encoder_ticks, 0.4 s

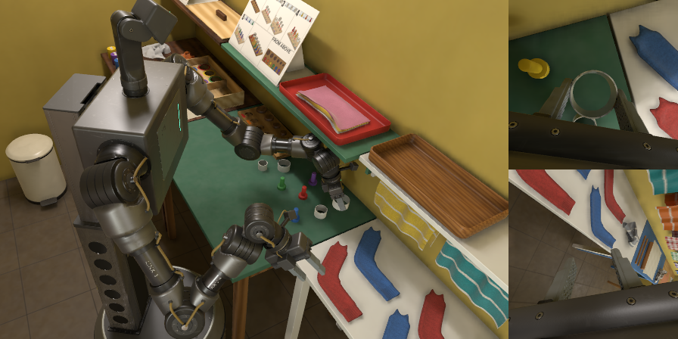R joints 24 17 -21 131 14 -108 -74, 549 -251 270, 69 -6 -72, 72 -6 69, 50. L joints 37 9 -13 71 -49 -78 65, 680 225 76, 42 4 -91, 10 -99 0, 59. Torso joints 765. Base. Camera 435 -893 1155, -6 75 -66, 99 12 5
2316,2241,1809,3539,2207,820,1206,50,2471,2149,1900,2859,1492,1161,2784,59,765,0,0,2048

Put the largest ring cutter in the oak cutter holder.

2316,2241,1808,3539,2207,820,1206,50,2350,2077,2141,3068,1346,991,2772,57,765,0,0,2048
